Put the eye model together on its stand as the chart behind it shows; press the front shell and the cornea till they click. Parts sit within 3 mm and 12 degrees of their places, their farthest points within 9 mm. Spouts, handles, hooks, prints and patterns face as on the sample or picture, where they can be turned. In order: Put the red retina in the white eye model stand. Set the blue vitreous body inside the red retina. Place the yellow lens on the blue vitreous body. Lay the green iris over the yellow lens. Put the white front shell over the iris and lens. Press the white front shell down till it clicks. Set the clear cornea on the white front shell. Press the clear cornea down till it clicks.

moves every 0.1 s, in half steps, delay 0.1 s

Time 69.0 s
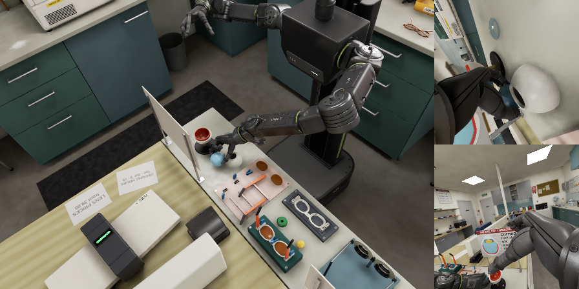C552 R462665504522542412418460460080t513490603i518589604m503590605r489590602l476588586e482707606 L469747424445555437563478425052t513492605i520428606m505428605r492466555l482467550e563677406

Lt501487499i499507500m500507499l501500498
Lr500500498l501500498
Lt500488499i500506500m500508499r500500498l501500498
Li500506499r500500498
Lr500500498l500500498
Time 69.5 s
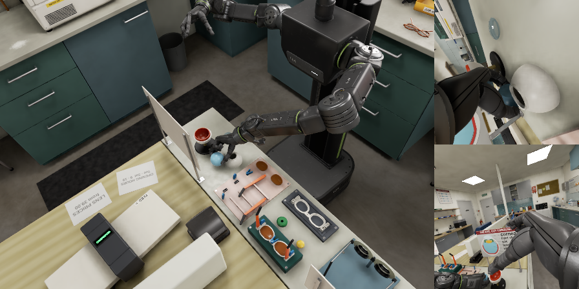C552 R462665504522542412418460460080t513490603i518589604m503590605r489590602l476588586e482707606 L469747424445555437563478425047t513489605i520430606m505430605r492466552l483467547e563677406

Lt500488498m500507499r500500498
hold
L502494500r500500498l500499498
L502488500
L502478500504496502500
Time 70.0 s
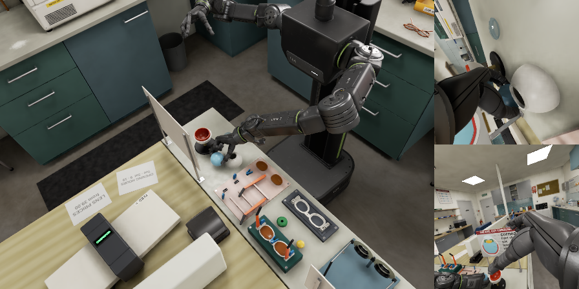C552 R462665504522542412418460460080t513490603i518589604m503590605r489590602l476588586e482707606 L468747424445555437563478425047t513489604i520431605m505430605r492466549l482466544e563676407

L502472500514492503500r500499499l500499499
L502470498524486505500
L500474498532480507500
L500480496538476510500
L500484496540474512500r499499499
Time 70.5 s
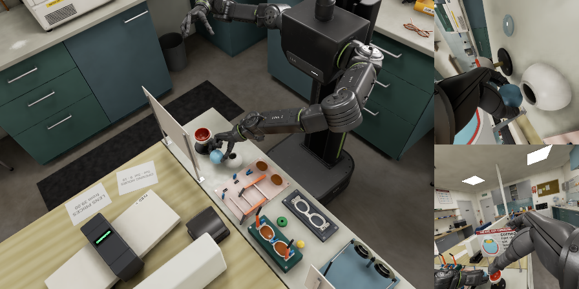C552 R462665504522542412418460460080t513490603i518589604m503590605r489590602l476588586e482707606 L468743424448561441569489429047t513489604i520431605m505430605r492465548l482465543e566676405

L500486496540472512500
L502486496540472510500e517530487
L500486496540472510500e516524489
L500486496540474510500
L500486496542474512500
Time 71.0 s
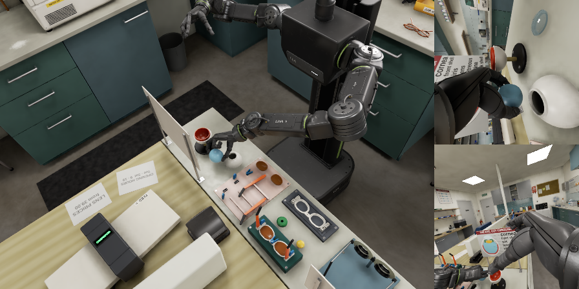C552 R462665504522542412418460460080t513490603i518589604m503590605r489590602l476588586e482707606 L468740423454573450582513444047t513490604i520431605m505430605r491465547l482465543e570682402

L500486494542474512500
L500486494542474512500
L498488494540474510500
L498488494540474510500
L498488494540472510500
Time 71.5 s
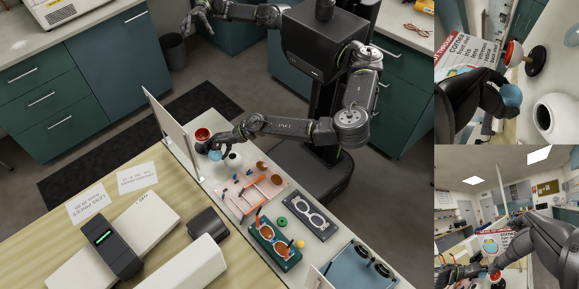C552 R462665504522542412418460460080t513490603i518589604m503590605r489590602l476588586e482707606 L467738423456583465588532466047t513490604i520431605m505430605r491465547l482465543e573689400

L498490492540472512500
L496490492540472512500
L496494490540474512500
L494496490540474512500e504528500
L496500490540474510500e502532502
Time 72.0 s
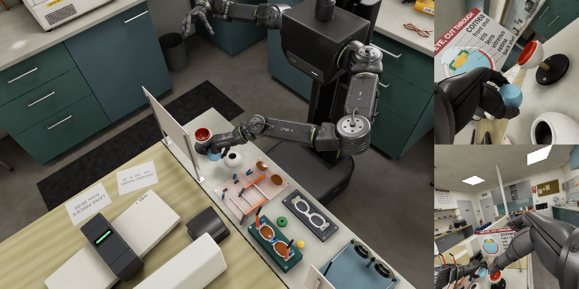C552 R462665504522542412418460460080t513490603i518589604m503590605r489590602l476588586e482707606 L466737422455587480589545494047t513490604i520431605m505430605r491465547l482465543e576697400

L496502490540474510500e504534502
L498504492542474510500e502540504
L498506492542472512500e504540504
L498506492540472512500
L500508494540472512500
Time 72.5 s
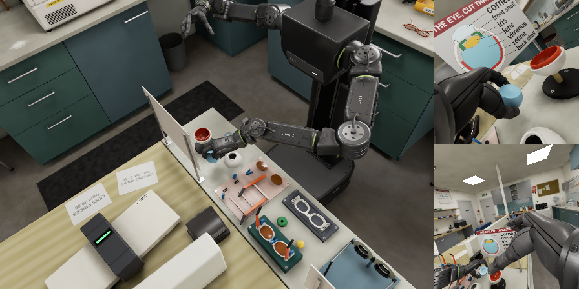C552 R462665504522542412418460460080t513490603i518589604m503590605r489590602l476588586e482707606 L465738420451587496584548524047t513490604i520431605m505430605r491465547l482465543e577704400

L500508494540474510500
L502510496542474510500
L500508494540474510500
L502510496540474510500
L502510496540472512500
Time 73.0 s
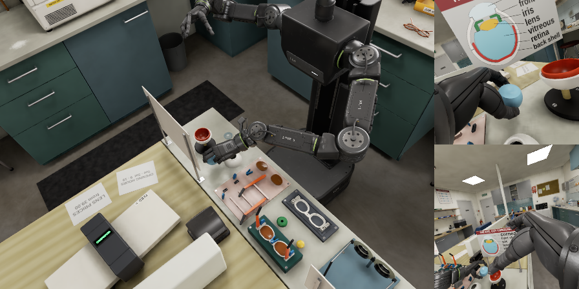C552 R462665504522542412418460460080t513490603i518589604m503590605r489590602l476588586e482707606 L464740419444582511574543552047t512490604i520431605m505430605r491465547l482465543e578712401

L502510496540472512500
L502510496540472512500
L502510496542474510500t502487499i499505500r500499500e499532512
L502514496538476510500e499530512
L502520496534478507500e499528512
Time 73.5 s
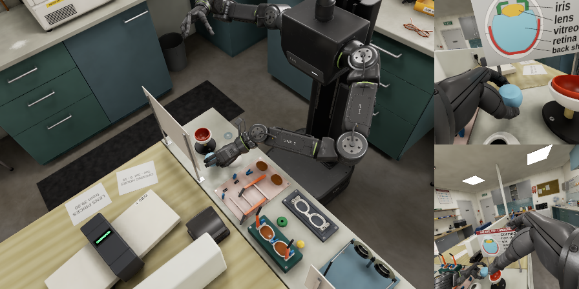C552 R462665504522542412418460460080t513490603i518589604m503590605r489590602l476588586e482707606 L464742419435573522559529576047t513490604i520431605m505430605r491464547l482465543e578719404

L502524498524484507500e499526512
L502524500514490505500
L502520500
hold
hold
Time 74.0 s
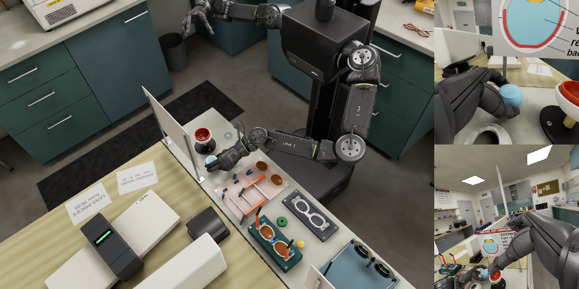C552 R462665504522542412418460460080t513490603i518589604m503590605r489590602l476588586e482707606 L464747419431567525550521584047t513489605i520431605m505430605r491464547l482465543e579723406

L502500500
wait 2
Lt500494499i500503500m500503499
Lt500499500i500501500m500501500
Lt500501500i500499500m500499500
Lt500501500i500498500m500498500
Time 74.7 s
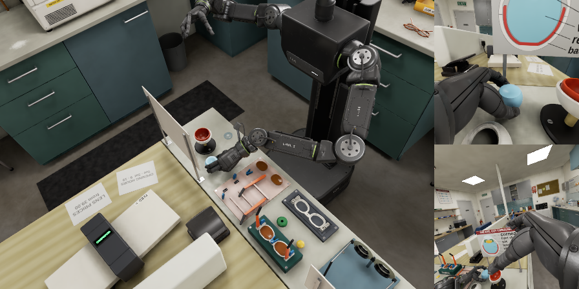C552 R462665504522542412418460460080t513490603i518589604m503590605r489590602l476588586e482707606 L464747419431567525550521584048t513491604i520430605m505430605r491464547l482465543e579724406

Lt500502500i500497500m500497500
Lt500502500i500497500m500497500
L502500500t500508500i500492500m500492500r500502502l500501503
Lt500508500m500494500r500502503
Li500496500r500501505l500501505
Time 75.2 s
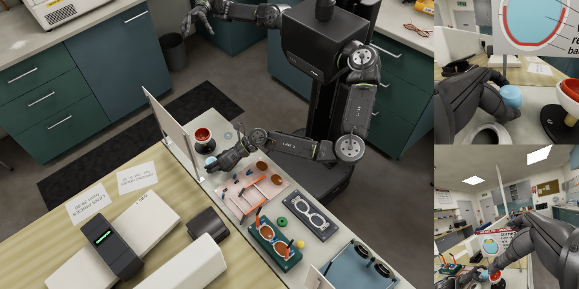C552 R462665504522542412418460460080t513490603i518589604m503590605r489590602l476588586e482707606 L464747419431567525550521584061t513497605i520423605m505423605r491465548l482466544e578724406

hold
L504490500r500500502
L504476498502500498500r500500502l500500501
L508460494504498490500
L512450491511494478500r500500502l501500501
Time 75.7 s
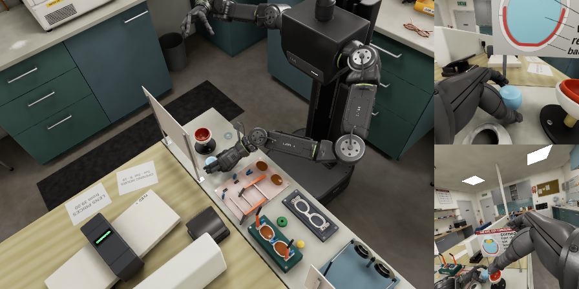C552 R462665504522542412418460460080t513490603i518589604m503590605r489590602l476588586e482707606 L464745419431568525550520584067t513501605i520421605m505421605r492466553l481466549e578722405

L519448487515492469500
L525450483518490463500
L525458485513492469500r500500501l500501501
L518470489
L512482495
